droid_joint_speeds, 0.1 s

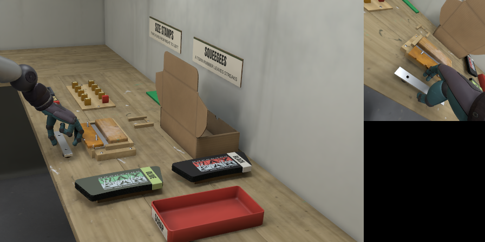R joints 67 56 71 115 -84 31 33, 512 -44 28, -7 -2 -100, 95 30 -7, 49, tips 15 25 125, 21 92 126, 4 84 127, -10 43 56, -22 42 51. Torso joints 606. Base. Camera 684 -1385 631, 14 92 -37, 99 -13 4

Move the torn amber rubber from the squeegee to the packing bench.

[0.08, -0.11, 0.25, -0.07, 0.31, 0.12, -0.20, 0.44, 0.000, 0.000, 0.000, 0.000, 0.000, 0.000, -0.002, 0.015, -0.005, 0.000, 0.000, 0.000, 0.000, 0.000, 0.000, 0.000, 0.000, 0.000, 0.00]
